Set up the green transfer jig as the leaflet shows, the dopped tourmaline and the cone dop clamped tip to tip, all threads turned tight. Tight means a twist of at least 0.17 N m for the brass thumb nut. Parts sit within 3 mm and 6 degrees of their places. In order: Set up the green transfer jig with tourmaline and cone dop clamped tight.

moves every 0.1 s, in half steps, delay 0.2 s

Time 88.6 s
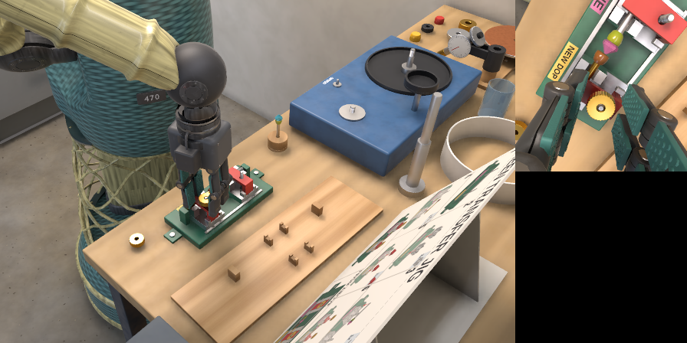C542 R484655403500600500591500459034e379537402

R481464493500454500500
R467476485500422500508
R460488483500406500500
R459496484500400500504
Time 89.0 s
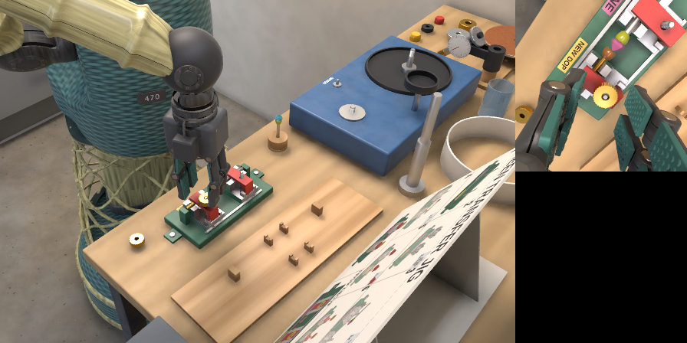C542 R482648403500600500597500474038e373538402

R459500484500400500500
R458502482500400500505
R458502482500400500500
R461502484500400500505e446562475
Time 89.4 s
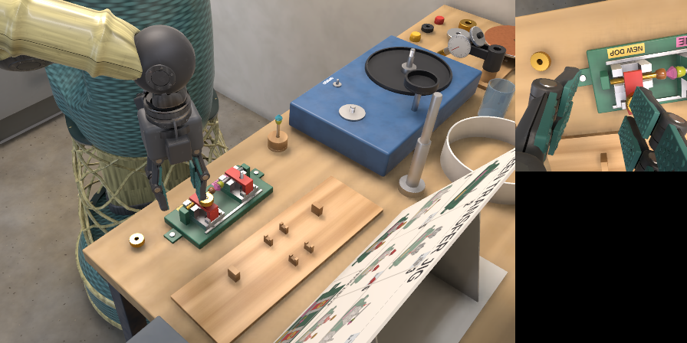C542 R474646399500600500593500537048e358551393

R461500484500400500500e448560478
R459502484498402501504e450554485
R461502484498406501500
R467506485500418500500
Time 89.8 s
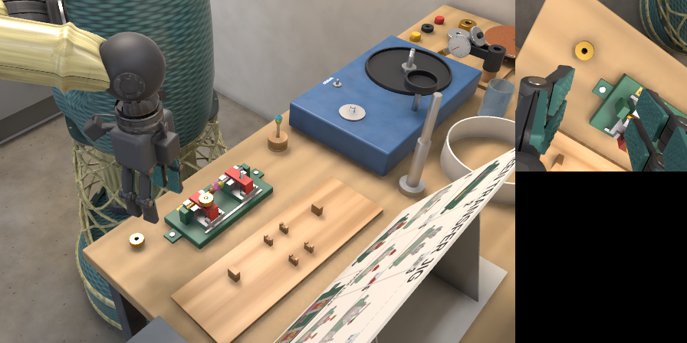C542 R464647395500600500534500594058e346564388

R477514491500442500500
R487520494500466500500
R496512498501484502500
R500506500
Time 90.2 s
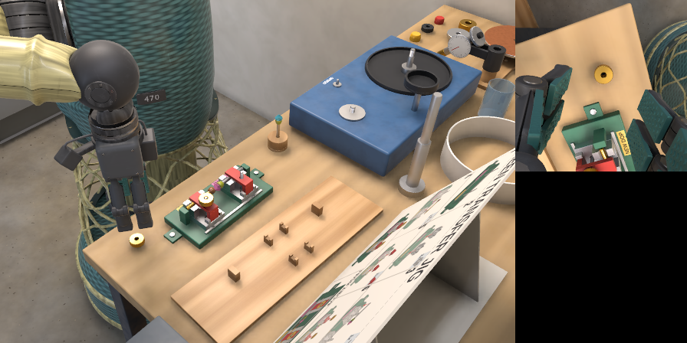C542 R457648392500600500475500597063e338574386

hold
hold
R498520501500502500487
R497544502500502500475
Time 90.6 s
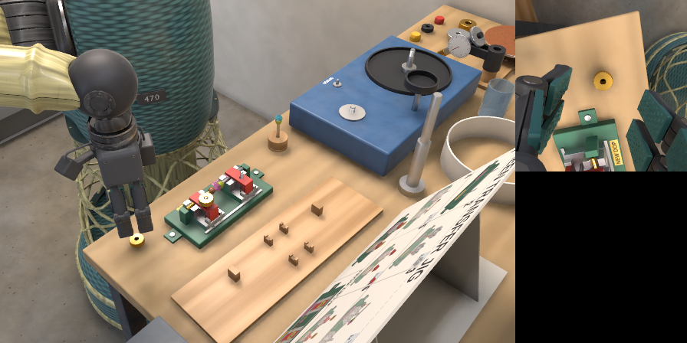C542 R456650392500600500468500595063e337575386

R497560502
R497564502e504530483
R498554501e505528485
R500538500
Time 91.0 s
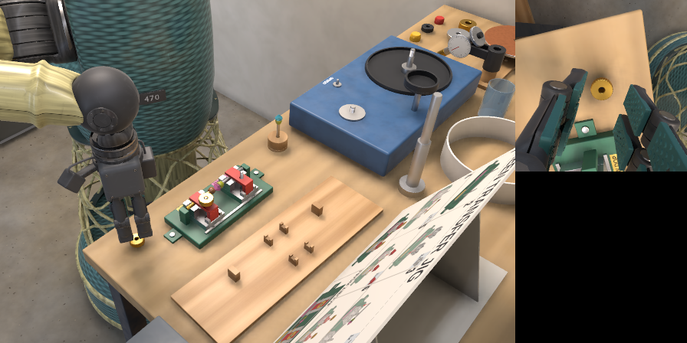C542 R456658392500600500469500595038e338578384

R501518502
hold
hold
R500500500499500498473
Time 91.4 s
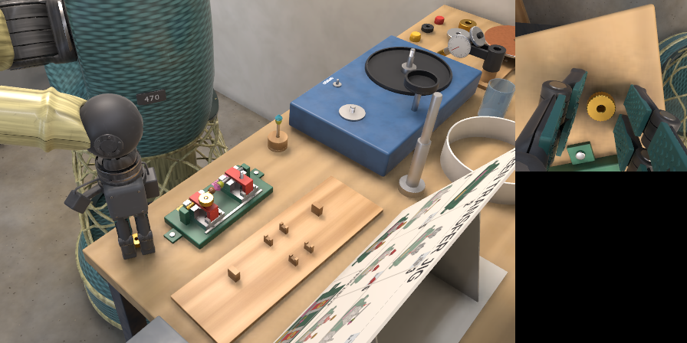C542 R456667392500600500469499595038e339582382

hold
hold
hold
hold
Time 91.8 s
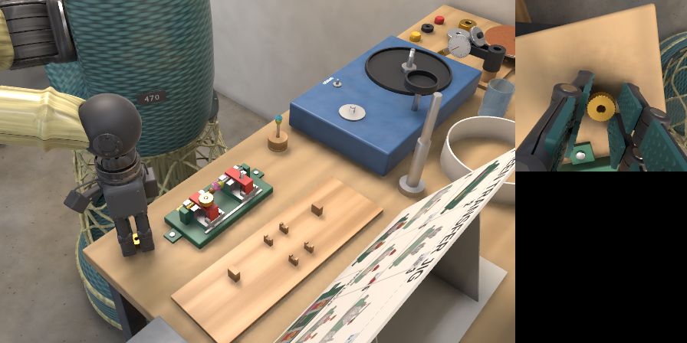C542 R456667392501600500469500595021e338582382

hold
R500476500
R501448502500498500500
R505420504500494500500
R512412507501482502500
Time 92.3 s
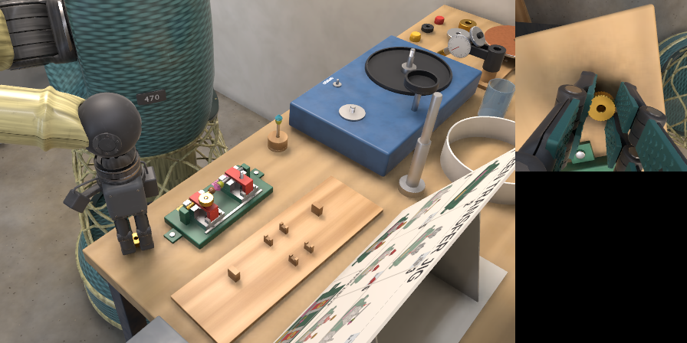C542 R456666392501600500469500595021e338581382

R531430518501448502500e527480497
R551460531500414500500e553498478
R563484536500394500500e568508469
R563496538500390500500e571516466
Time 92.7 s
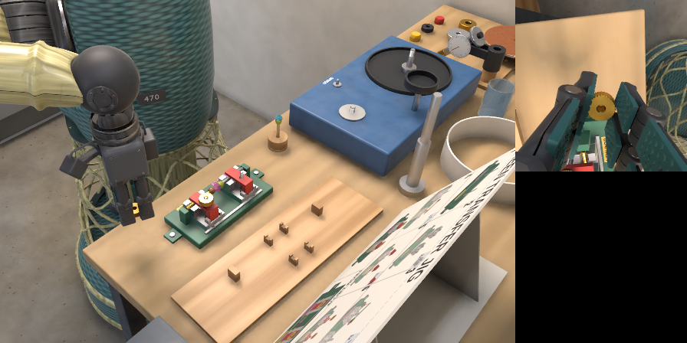C542 R457650393500600500458500591020e339575385

R563500538500392500500e572520468
R564502540500392500500
R564502540502390499500
R564500540501390497500
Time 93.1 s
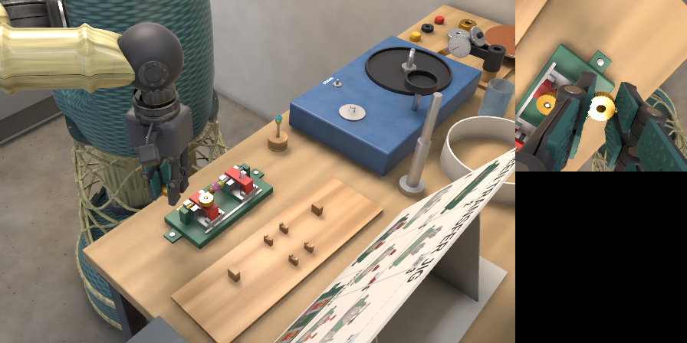C542 R472647402500600500403500525020e354578378

R563500538501390497500
R563500538500392500500
R561502537500394500500e580532480
R555504534500402500500e571536481
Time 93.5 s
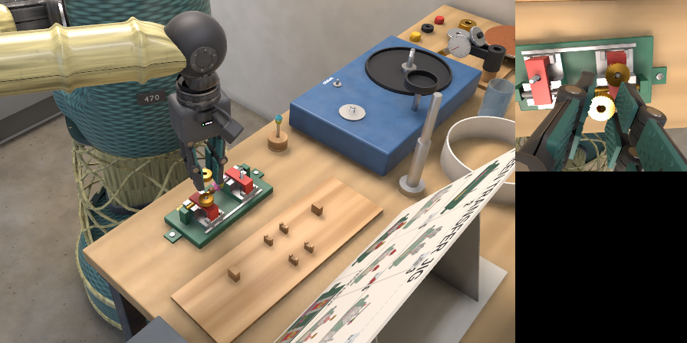C542 R486647411500600500416500445020e371582372

R541508526502426499500
R526514519502452499500
R513512509499476498500
R504506502
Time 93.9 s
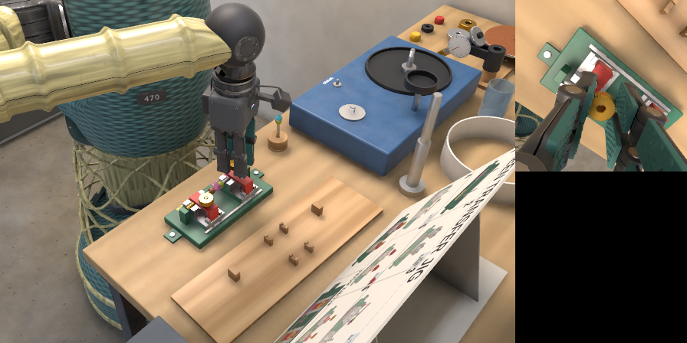C542 R497648418499600500471500404020e387589369

hold
hold
hold
R500502500
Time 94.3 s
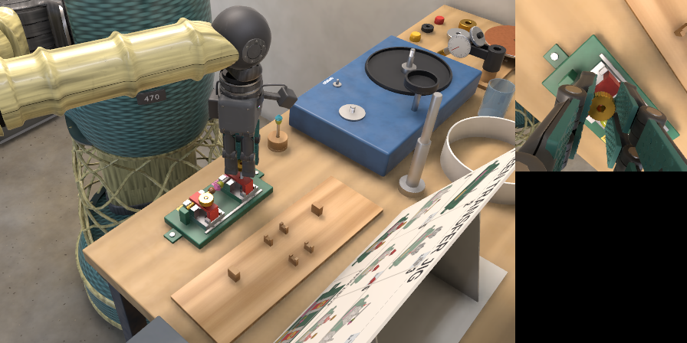C542 R499649419500600500482500402020e389591368

R500506500
R500510500
R500512500
R500510500
R500510500
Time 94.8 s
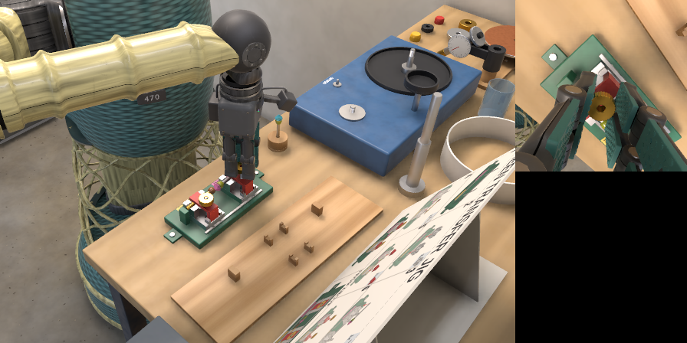C542 R499651419500600500482500402020e389591368

R500510500
R500510500
R500508500
hold
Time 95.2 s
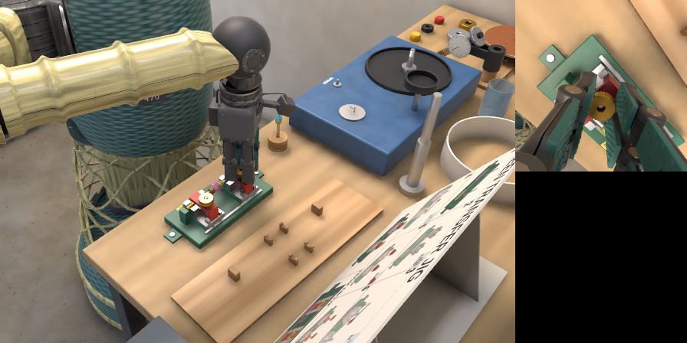C542 R499653419500600500482500402021e389592368

R500500500
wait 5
R502500499500544500500
R502500499500588500500
R502500499500604500500
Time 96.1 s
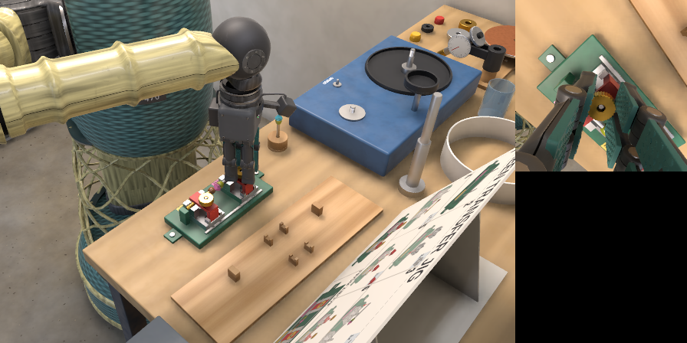C542 R499653419500600500478500402020e389592368

R502500499500604500500
R502500499500604500500e497464514
R502500499500604500500
R502500499500606500500
